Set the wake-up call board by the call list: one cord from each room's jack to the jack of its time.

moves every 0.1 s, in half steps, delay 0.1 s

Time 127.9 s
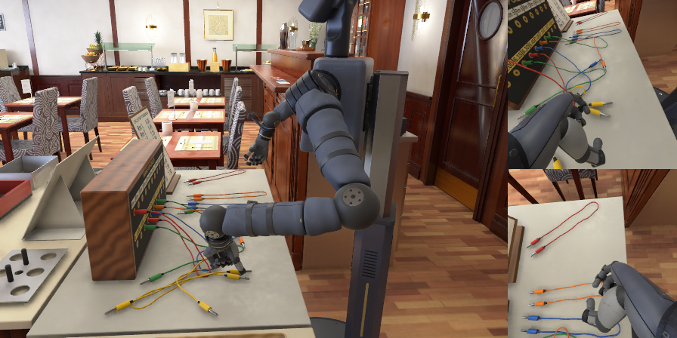C518 R495626646440565454518567572011t517528606i517566608m507543574r490540566l479539559e582539679 L493646471541591505547484413030t516485609i516424608m506457574r490460566l479461560e556581425

L461508541524482496500t501490499i501505500
L475520535520486497500t500498499i500501499
L491528523513492499500t500498498i501506497m500500498r500500498l500500498
L504530513507496499500t500501500i500502500m500500501r499500500l500501500
L506520506t500498501m500500501r500500501
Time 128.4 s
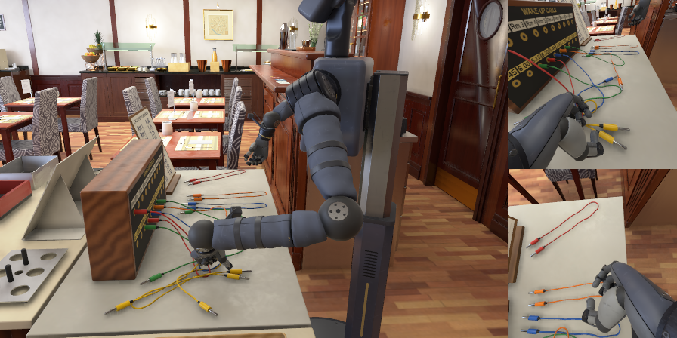C518 R495626646440565454518567572011t517528606i517566608m507543574r490540566l479539559e582539679 L485648481542586528558498418015t517474606i517432607m506457574r490460566l479461560e551590432

L501506501501498501500t500497500i500503500m500500501r500500501l500500501
Lt501490497i502510496m500500497r500499498l500499498
Lt500498499i500502499m500499500r500499500l500499500
L503500500t500501501i499496502r500500501
L513502507m500500502
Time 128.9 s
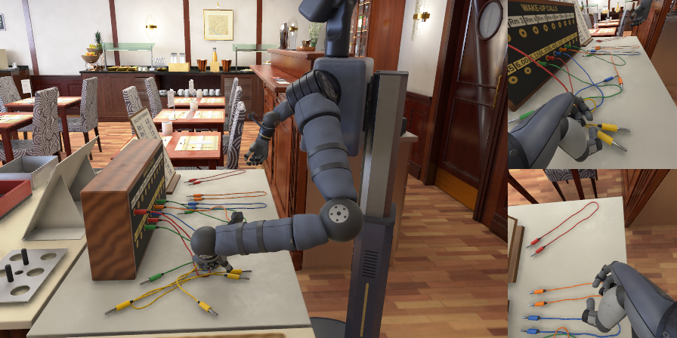C518 R495626646440565454518567572011t517528606i517566608m507543574r490540566l479539559e582539679 L485652482541586531559500419004t518467605i519441605m506457572r490459565l479461559e552591433

L524504513m500500501
L531506517i500499500
L534508520
L534512520
L534518520500502500500
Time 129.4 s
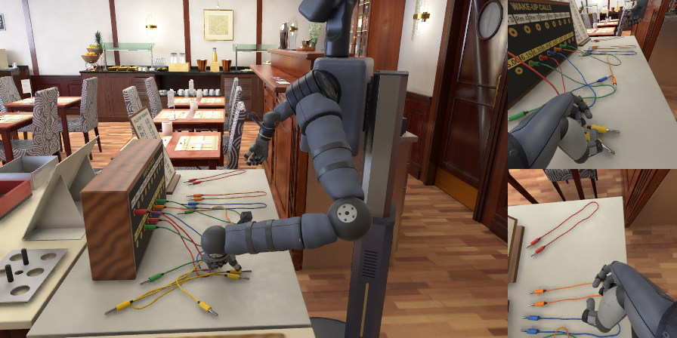C518 R495626646440565454518567572011t517528606i517566608m507543574r490540566l479539559e582539679 L492653486541586531559500419011t517471607i517434608m506456574r490460566l479460560e557591434

L524528513
L511534506
L500532503500502500500
L494526500500504500500
L489514497500506500500
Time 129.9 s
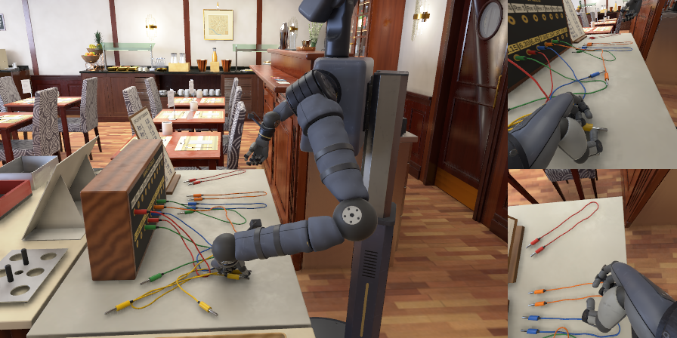C518 R495626646440565454518567572011t517528606i517566608m507543574r490540566l479539559e582539679 L497660489542586530558500419011t517471607i518434608m506456574r490460566l479460560e560593437

L490512496499508499500t498500500l500501500
L489512494499510499500
L489512494501510499500t497500500
L490512496501506499500m500500503
L493510496500506497500t498500499
